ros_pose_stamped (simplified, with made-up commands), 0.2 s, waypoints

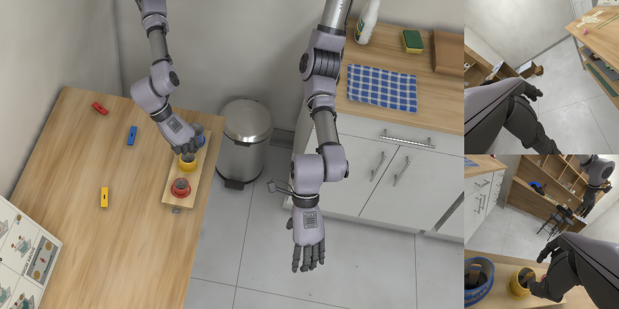R 227 -205 112, 3 11 -99, 70 71 10, 22, tips 15 20 124, 23 72 126, 5 44 73, -11 40 65, -27 38 59. L 622 29 202, 0 0 -100, -100 0 0, 96, tips 15 12 123, 26 -105 124, 5 -106 125, -16 -106 122, -40 -102 103. Base. Camera 1185 -339 1452, -56 16 -81, 15 98 10
right_pose: {position: {x: 0.2271, y: -0.2046, z: 0.1120}, orientation: {x: -0.378, y: -0.924, z: -0.057, w: 0.009}}
right_gripper: {position: 0.0223}
right_thumb: {thumb_x: 0.0150, thumb_y: 0.0205, thumb_z: 0.1242}
right_index: {index_x: 0.0227, index_y: 0.0719, index_z: 0.1257}
right_middle: {middle_x: 0.0050, middle_y: 0.0436, middle_z: 0.0729}
right_ring: {ring_x: -0.0113, ring_y: 0.0401, ring_z: 0.0653}
right_little: {little_x: -0.0271, little_y: 0.0377, little_z: 0.0588}
left_pose: {position: {x: 0.6217, y: 0.0291, z: 0.2021}, orientation: {x: 0.708, y: -0.706, z: 0.000, w: 0.000}}
left_gripper: {position: 0.0960}
left_thumb: {thumb_x: 0.0150, thumb_y: 0.0120, thumb_z: 0.1231}
left_index: {index_x: 0.0259, index_y: -0.1054, index_z: 0.1244}
left_middle: {middle_x: 0.0050, middle_y: -0.1062, middle_z: 0.1253}
left_ring: {ring_x: -0.0161, ring_y: -0.1063, ring_z: 0.1217}
left_little: {little_x: -0.0397, little_y: -0.1020, little_z: 0.1032}
base: {forward: 0.0000, left: 0.0000, turn_left: 0.000}

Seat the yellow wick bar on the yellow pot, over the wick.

right_pose: {position: {x: 0.2439, y: -0.2596, z: 0.1125}, orientation: {x: -0.601, y: -0.798, z: -0.045, w: -0.004}}
right_gripper: {position: 0.0224}
right_thumb: {thumb_x: 0.0150, thumb_y: 0.0210, thumb_z: 0.1242}
right_index: {index_x: 0.0231, index_y: 0.0722, index_z: 0.1254}
right_middle: {middle_x: 0.0050, middle_y: 0.0430, middle_z: 0.0738}
right_ring: {ring_x: -0.0114, ring_y: 0.0402, ring_z: 0.0655}
right_little: {little_x: -0.0274, little_y: 0.0377, little_z: 0.0589}
left_pose: {position: {x: 0.6214, y: 0.0290, z: 0.2020}, orientation: {x: 0.708, y: -0.706, z: 0.000, w: 0.000}}
base: {forward: -0.0004, left: 0.0000, turn_left: 0.000}
